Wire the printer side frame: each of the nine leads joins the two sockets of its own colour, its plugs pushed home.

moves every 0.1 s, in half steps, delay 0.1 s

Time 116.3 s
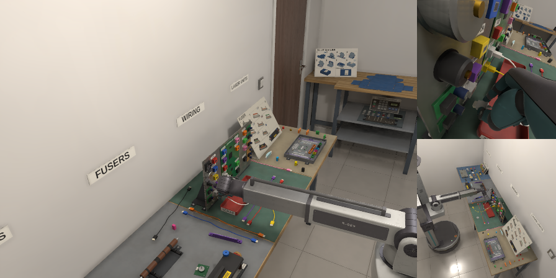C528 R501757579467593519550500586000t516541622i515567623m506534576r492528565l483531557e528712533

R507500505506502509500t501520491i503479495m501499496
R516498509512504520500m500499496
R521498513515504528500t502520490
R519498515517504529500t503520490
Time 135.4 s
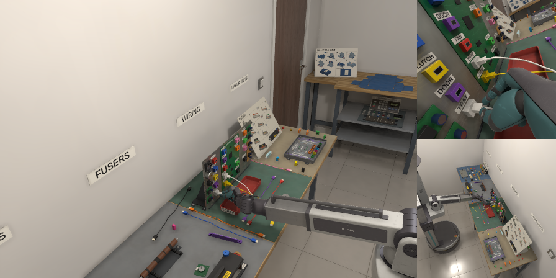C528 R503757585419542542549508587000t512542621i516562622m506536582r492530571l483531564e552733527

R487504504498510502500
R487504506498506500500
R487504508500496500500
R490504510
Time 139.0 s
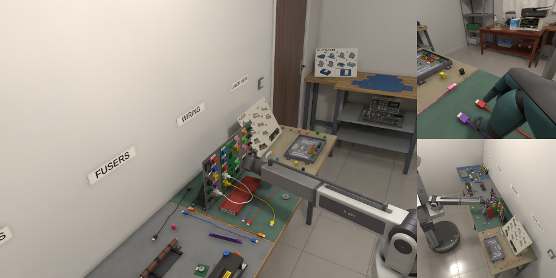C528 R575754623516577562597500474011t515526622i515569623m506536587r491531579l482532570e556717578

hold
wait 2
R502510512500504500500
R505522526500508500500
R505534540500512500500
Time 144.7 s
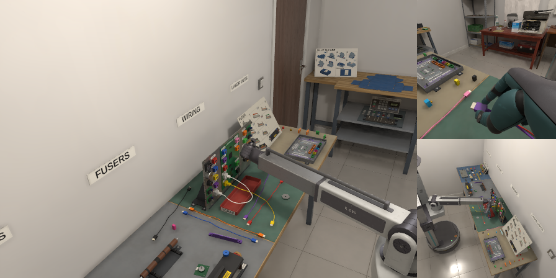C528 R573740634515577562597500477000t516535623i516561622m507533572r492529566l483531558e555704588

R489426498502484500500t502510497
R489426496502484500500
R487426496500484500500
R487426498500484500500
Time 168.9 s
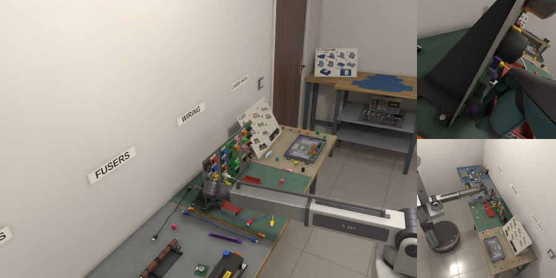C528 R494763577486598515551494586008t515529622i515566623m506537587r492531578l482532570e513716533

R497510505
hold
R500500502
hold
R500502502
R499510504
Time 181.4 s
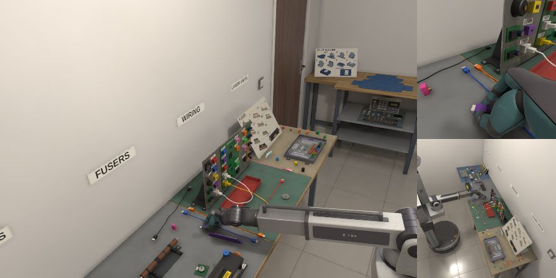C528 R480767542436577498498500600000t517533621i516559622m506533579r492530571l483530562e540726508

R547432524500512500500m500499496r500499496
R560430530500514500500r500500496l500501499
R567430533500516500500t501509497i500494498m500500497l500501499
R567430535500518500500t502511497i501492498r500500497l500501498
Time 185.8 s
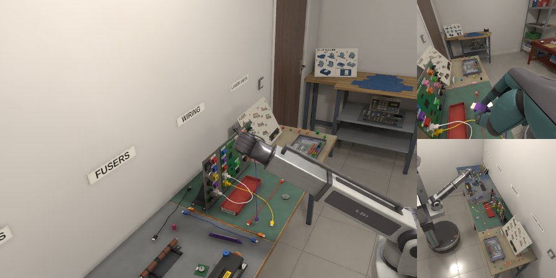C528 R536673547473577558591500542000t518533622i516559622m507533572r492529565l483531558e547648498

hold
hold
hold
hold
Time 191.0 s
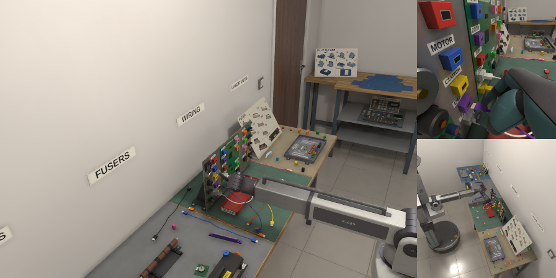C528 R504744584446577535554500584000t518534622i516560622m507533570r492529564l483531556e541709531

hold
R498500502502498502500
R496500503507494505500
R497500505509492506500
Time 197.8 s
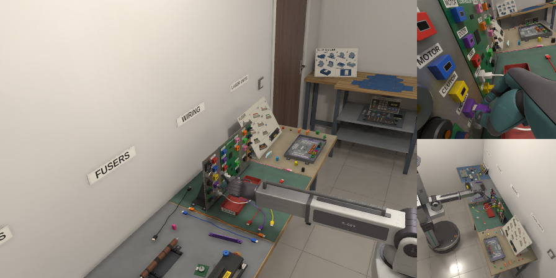C528 R502744586435561544561508579000t517534622i516559622m507533570r492529564l483531556e542714529

R495502505500498502500
hold
hold
R496502503514494498500t505523490i504480493
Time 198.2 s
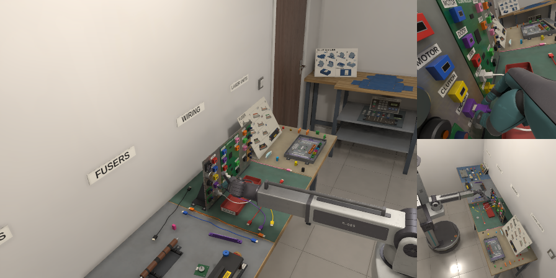C528 R502744586433560543559509580000t517534622i516559622m507533570r492529564l483531556e543715529

R496500503526488495500t505524489i504479492
R496502503522492500500i501477491
R496504501514498508500t501522491i498480491
R498502498508500511500i502482492
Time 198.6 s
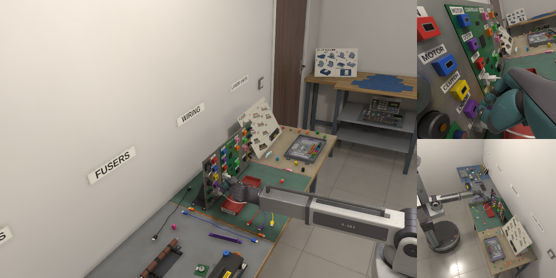C528 R502744586431555547555498583000t518542619i518552620m507533570r492529564l483531556e545719527

R500502500506500511500t498494503i499502501m499504517r499502514l499502514
R500502500503500508500t499497502i500501500
Rt500501502i499500500
Ri500499500
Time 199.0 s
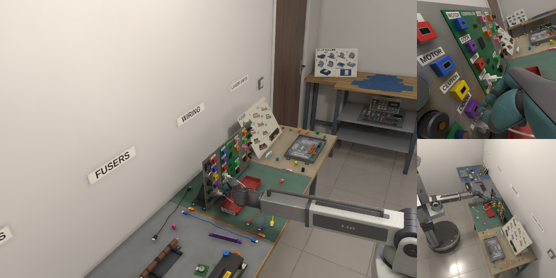C528 R501745586427548550555498583000t515539622i517553620m506536584r491531576l482532568e546723526

Rt500501500i499504501
R500498500t500495500i499507502
R500496500t500498499i500501500
R500496500t500498499i500501500
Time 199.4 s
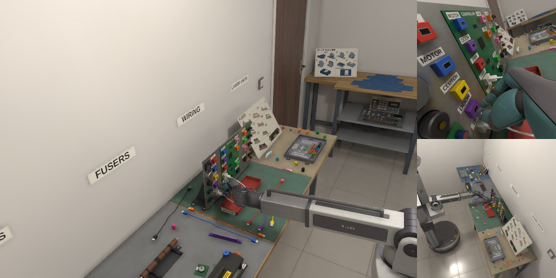C528 R501744586427548550555498583000t515538622i516558621m506537586r491531578l481533570e546722526

Rt500497500i500503501
Rt500493500i499508501
R500500502t500490500i499510501
Ri499508501
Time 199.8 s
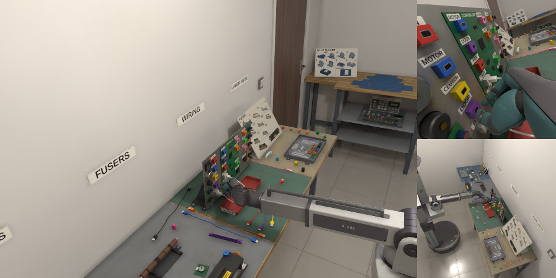C528 R502744586427548550555498583000t515535622i516561622m506537587r491531578l481533570e546722526

hold
hold
hold
hold
hold
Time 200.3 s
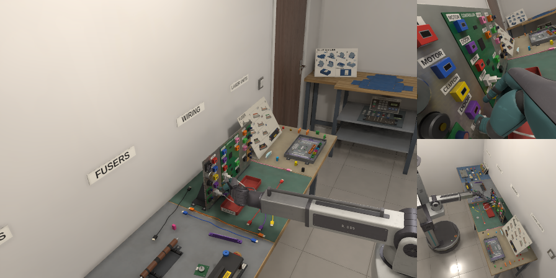C528 R502744586427548550555498583010t515527622i515569623m506537587r491531578l481533570e546722526

R504500497498500498500
R507498495495498497500
R511496492493496495500
R513496494493496495500
R509498496495498497500
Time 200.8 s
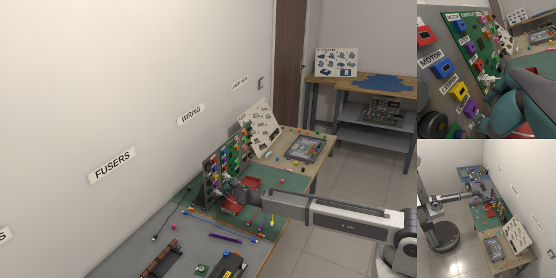C528 R503743585428551547554499584010t515527622i515569623m506537587r491531578l481533570e548720525

hold
R498500500
hold
hold
R508494497
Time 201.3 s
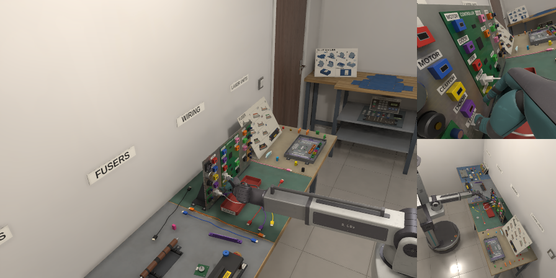C528 R504743584428553545553500585010t515527622i515569623m506537587r491531578l481533570e549719525

R518488489
R533482480500496498500
R544478476500492498500
R546484475501482496500
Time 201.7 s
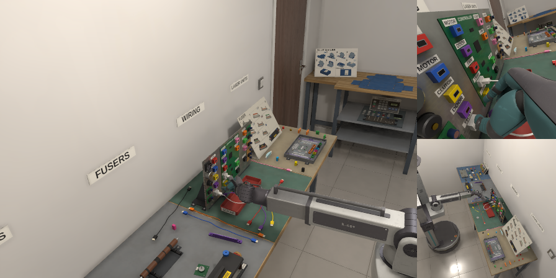C528 R509740580428553544552500586010t515527622i515569623m506537587r491531578l481533570e557715522

R541496480501472494500
R536504485501466494500
R532506486501464494500
R532506486503466493500
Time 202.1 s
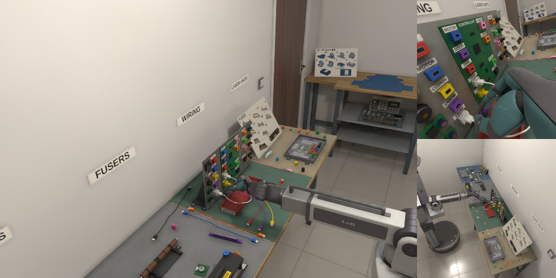C528 R517739576423556531536498593010t515527622i515569623m506537587r491531578l481533570e569715521

R530504486503466491500
R528504487501464492500
R528504487501464494500
R530506486503466493500
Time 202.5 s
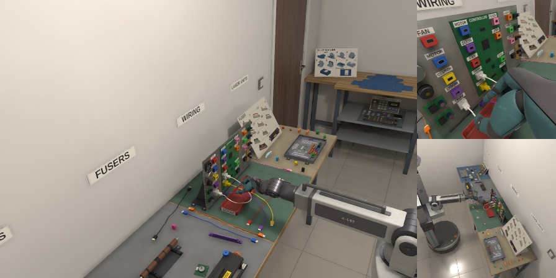C528 R524740572420560511510495599010t515527622i515569623m506537587r491531578l481533570e583714524

R528506489503466491500
R526504489503464491500
R526504487503464493500
R526504485501464494500
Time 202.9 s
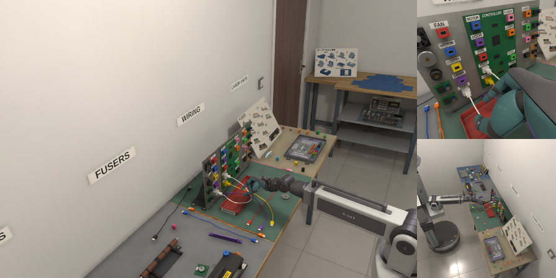C528 R530741569423564492484493599010t515527622i515569623m506537587r491531578l481533570e594714529

R524504486501462492500
R524504488503462491500
R524504488503464493500
R524504486501464494500
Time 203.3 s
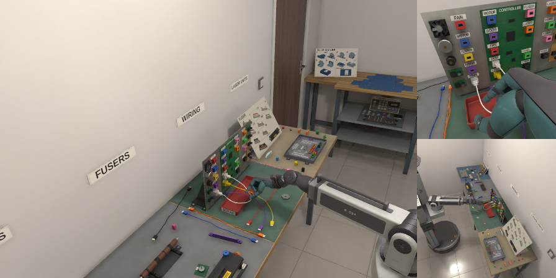C528 R536742565432568473458493590010t515527622i515569623m506537587r491531578l481533570e601713536

R524506486501464492500
R526506485503464491500
R526506485503464491500
R526506485501464494500
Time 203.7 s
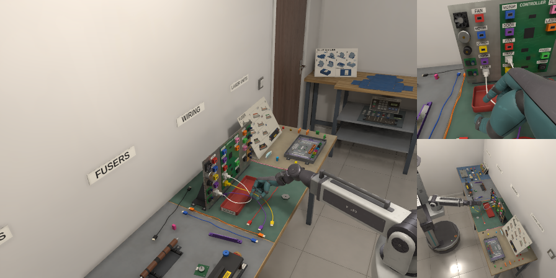C528 R543743560446572456433495574010t515527622i515569623m506537587r491531578l481533570e606711544

R526506485501464494500
R526506485503466491500
R525506483503466491500
R522504486501470494500
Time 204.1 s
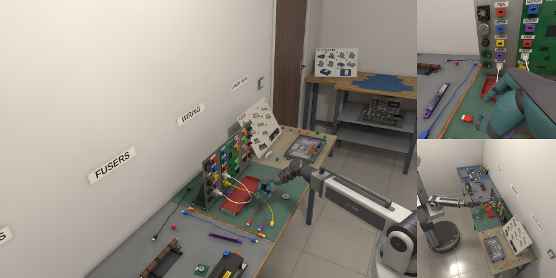C528 R550745556463575446416497554010t515527622i515569623m506537587r491531578l481533570e608710551

R517504491499478494500
R509502494499486496500
hold
hold
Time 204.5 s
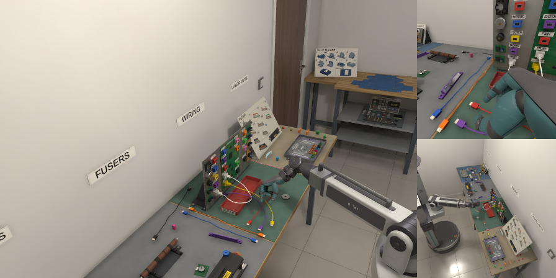C528 R554745554473576441409500541010t515527622i515569623m506537587r491531578l481533570e608710554

hold
hold
R498502500
R496502501
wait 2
R494512491
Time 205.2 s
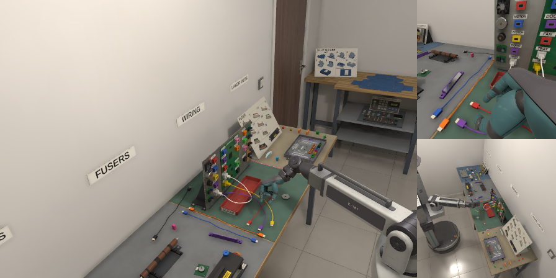C528 R553745554473576441409500541010t515527622i515569623m506537587r491531578l481533570e607710554

R491522483500502500500
R487534474
R484542468
R484546466500502500500
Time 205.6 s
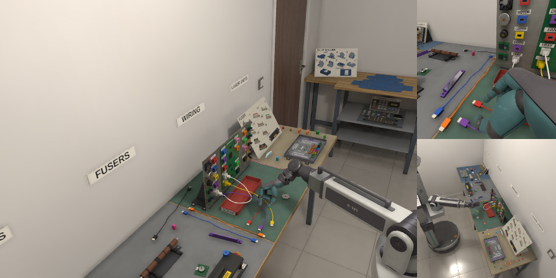C528 R552751549473576441409500542010t515527622i515569623m506537587r491531578l481533570e606716549

R483546464
R484546466502502500500
R484546468
R488544476500502498500
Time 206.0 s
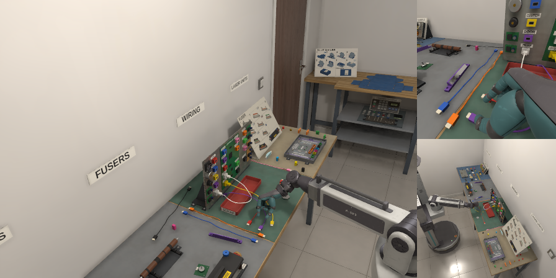C528 R548761542472577442410499543010t515527622i515569623m506537587r491531578l481533570e604724541

R491540483
R496536491
R498530498
R498522502
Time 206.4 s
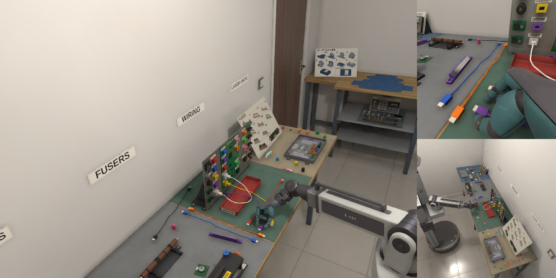C528 R547769538472577442410500544010t515527622i515569623m506537587r491531578l481533570e603729539

R498514502
hold
R498512498t497499501i499500500
Rt496499501
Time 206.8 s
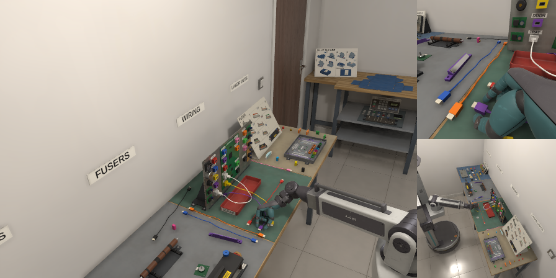C528 R547771539472576442410500543010t518527622i516569623m506537587r491531578l481533570e603730540

Rt495499501i498500500
hold
Rt494499501
R499510496t496500500i499497499
Rt497504500i500494499
R499512496
Rt498504500i500496500
hold
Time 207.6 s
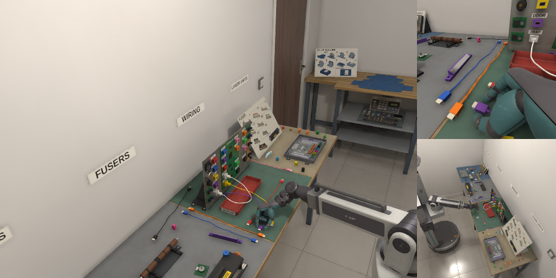C528 R547770539472576442410500544010t517528622i516569623m506537587r491531578l481533570e603730540

Rt498504500i500495499
Ri500493499
Rt497504500
Ri499496500
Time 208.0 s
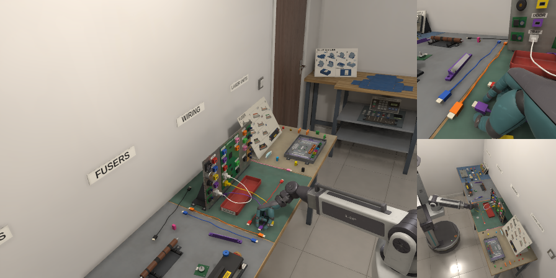C528 R547770539472576442410500544008t518529622i516568623m506537587r491531578l481533570e603730540

Rt497505500i499496500
hold
Rt497505500i500494499
Rt497505499
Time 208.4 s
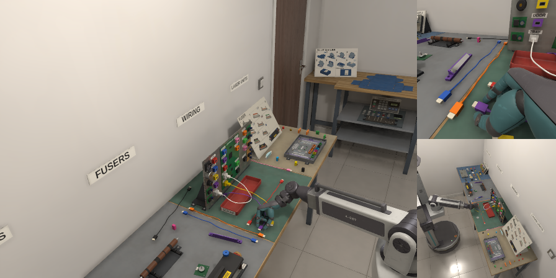C528 R547770539472576442410500544005t518532622i515567623m506537587r491531578l481533570e603730540

Rt497505499
Ri500496500
hold
hold
Ri500494499
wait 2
Rt496500499i500495499
Ri500496500
Rt497500500
Rt497504499i500499500
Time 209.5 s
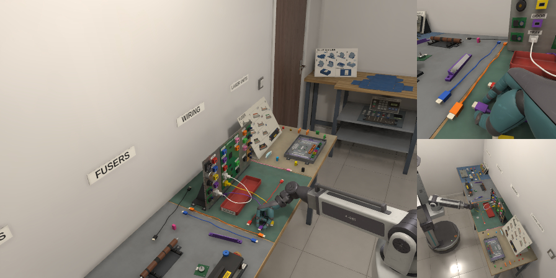C528 R547771539471576442410499544004t518532622i516566623m506537587r491531578l481533570e603730539

Rt498511497i501491498m500499497r500499497l501499498
Rt499517494i502485496m500498496r500499496l502499496
Rt499516494i502483496m501498496r500499496
Rt500511496m501498496r500499496l502500496
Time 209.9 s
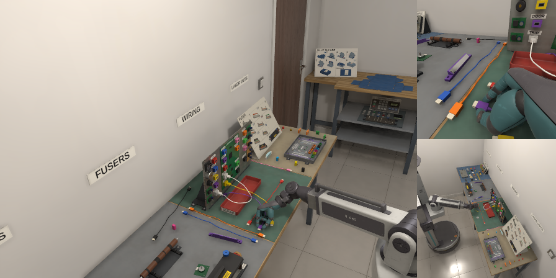C528 R547771539471576442410499544000t517539620i516566623m506535584r491530575l482532567e603731539

R499508496500500498500t500510496m500498496r500499496l501500496
R501494496m500499496r500499496l501499496
R500476498500502498500m500499496r500499496l501499496
R494448509500508498500t501508497i502487497m500499496r500499496l501500496
